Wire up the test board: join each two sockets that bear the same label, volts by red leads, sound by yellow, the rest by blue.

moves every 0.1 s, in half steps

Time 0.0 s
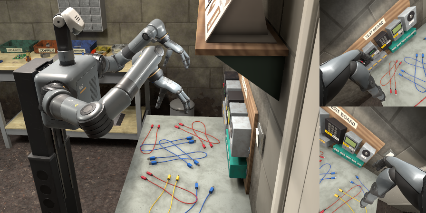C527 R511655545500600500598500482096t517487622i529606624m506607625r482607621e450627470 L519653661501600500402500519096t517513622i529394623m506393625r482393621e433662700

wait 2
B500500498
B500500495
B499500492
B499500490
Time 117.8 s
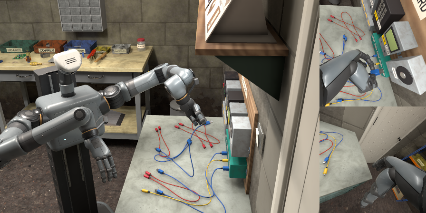C527 R444706512500600500559500419096t517487622i529606623m506607625r482607621e348678498 L548689565554558439485435425002t517468608i525442609m506455564r486457556e502662658

L506606557549482520500
L499606562547486517500
L499606562547488515500
L505606563543488513500t504482491i499518486
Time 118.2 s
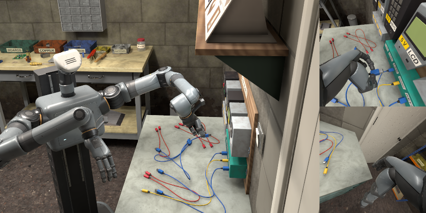C527 R444706512500600500559500419096t517487622i529606623m506607625r482607621e348678498 L549713579550581469500465407002t517468608i525442609m506455564r486457556e505666653

L518604561541488509500t504485493i499516489m500500499
L538600555540488503500t503486494i499515490
L557590544536490499500t502491497i499511493r500500499
L566560527522494498500t503489496i499512492
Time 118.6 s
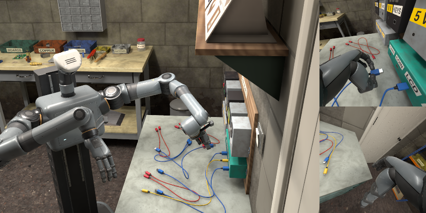C527 R444706512500600500559500419096t517487622i529606623m506607625r482607621e348678498 L559734591550587497508492401003t517468608i525442609m506455563r486457556e508672647

L561528510508498499500t503486494i499514490
L540506503t504484493i499516489
L520498499t504482492i499517488m500500501r500500501
Lt504484492
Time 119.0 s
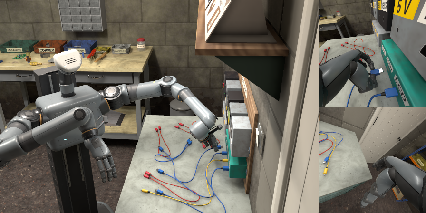C527 R444706512500600500559500419096t517487622i529606623m506607625r482607621e348678498 L567736592550586498509493401002t517468608i525442609m506455563r486457556e509675643

Lt503488495i499513491m500500499r500500499
L500500498t502491496i499511493m500500499r500500499
hold
Lm500500501r500500501
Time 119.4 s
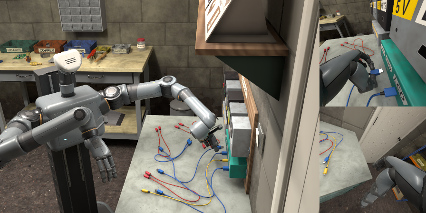C527 R444706512500600500559500419096t517487622i529606623m506607625r482607621e348678498 L567736591551586498508493401003t517468608i525442609m506455562r486457555e509675643

L504498502498500500500
L510498503496500502500
L512498503494498502500
L510500503
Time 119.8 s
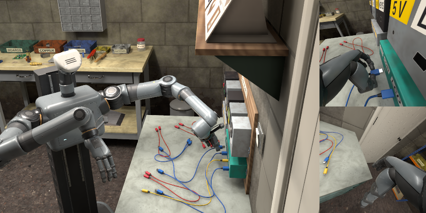C527 R444706512500600500559500419096t517487622i529606623m506607625r482607621e348678498 L569736592550587496509490401003t517468608i525442609m506455563r486457556e509675643

L510500501498500500500
L508500499
L506498498
L506498500
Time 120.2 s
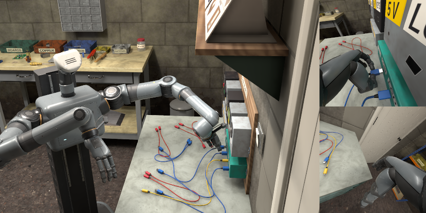C527 R444706512500600500559500419096t517487622i529606623m506607625r482607621e348678498 L570736592550587495509489401003t517468608i525442609m506455563r486457556e509675643

L506500500
L506500500t503489496
Lt504487495i499513491
Lt504485494i499515490
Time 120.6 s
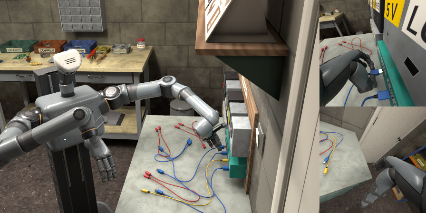C527 R444706512500600500559500419096t517487622i529606623m506607625r482607621e348678498 L571735592550587495509489401002t516468608i525442609m506455563r486457556e509675643

Lt505483492i499517488
Lt505481491i499518487
Lt506479490i499520486
hold
L496502500
L490502501i499520485
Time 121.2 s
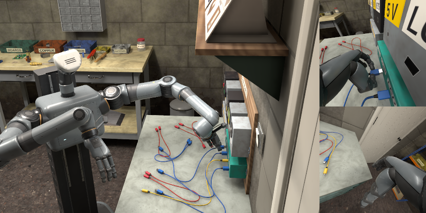C527 R444706512500600500559500419096t517487622i529606623m506607625r482607621e348678498 L570735591550586495509489401002t517467608i525442609m506455563r486457556e509675643

L490500501t505482491i499518487
L492498501t504486494i499515490m500500499r500500499
Lt503491496i499511493
hold
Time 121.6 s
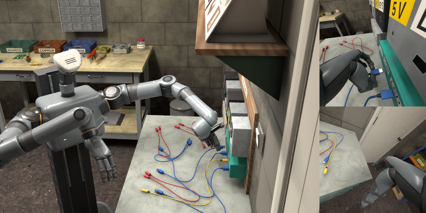C527 R444706512500600500559500419096t517487622i529606623m506607625r482607621e348678498 L569736592550586495509489401002t517468608i525442609m506455563r486457556e509675644

hold
Lm500500501r500500501
hold
hold
L500502502498498500500
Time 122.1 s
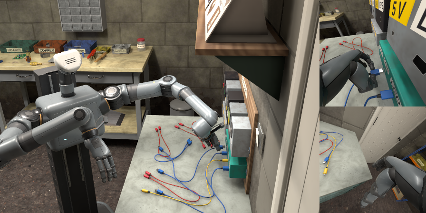C527 R444706512500600500559500419096t517487622i529606623m506607625r482607621e348678498 L569736592550587495509489401003t517468608i525442609m506455563r486457556e509675644

L504502502
L506502502498500500500
L506500500
L506498500
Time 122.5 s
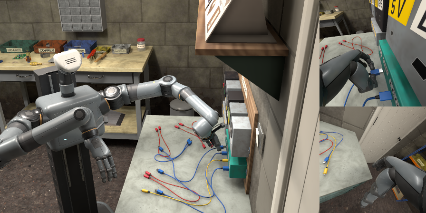C527 R444706512500600500559500419096t517487622i529606623m506607625r482607621e348678498 L570736592550586494510488401003t517468608i525442609m506455563r486457556e509675644

L506498498
L506500498
L506500498
Lt503489496i499511493
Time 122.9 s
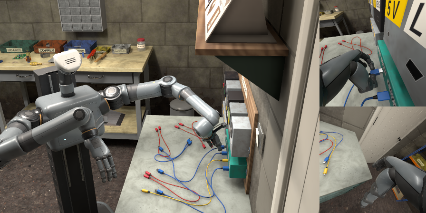C527 R444706512500600500559500419096t517487622i529606623m506607625r482607621e348678498 L571736592550586494509488401003t517468608i525442609m506455563r486457556e509675643

Lt503487494i499513491
Lt503485493i499515490
Lt504483492i499516489
Lt505481491i499518488
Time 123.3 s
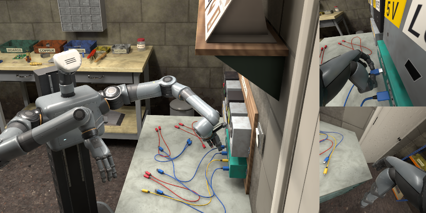C527 R444706512500600500559500419096t517487622i529606623m506607625r482607621e348678498 L571736592550586494509488401002t517468608i525442609m506455563r486457556e509675643

Lt505479489i499519486
hold
Lt504483492i499517489
Lt504486494i499514491
Lt504488495i499512492
Lt503490496i499511493
L502500500t503491496i499510494
L502496500t503492497i499509495
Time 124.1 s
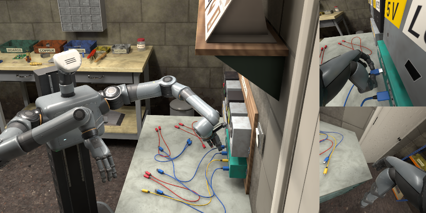C527 R444706512500600500559500419096t517487622i529606623m506607625r482607621e348678498 L571736592550586494509488401003t517468608i525442609m506455563r486457556e509675643

L502494500
L500494500i499508495
L500494500t502493497
L500494500t502494498i499507496
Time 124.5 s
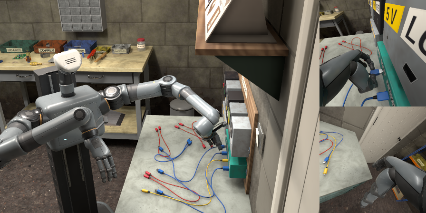C527 R444706512500600500559500419096t517487622i529606623m506607625r482607621e348678498 L571735592550586494509488401003t518468608i525442609m506455563r486457556e509675643

L502494500t501496499i499505498
L504496500t501497499i500504498m500500501r500501501
Lt501496498m500501502r500501502
Lt502495498r500501502
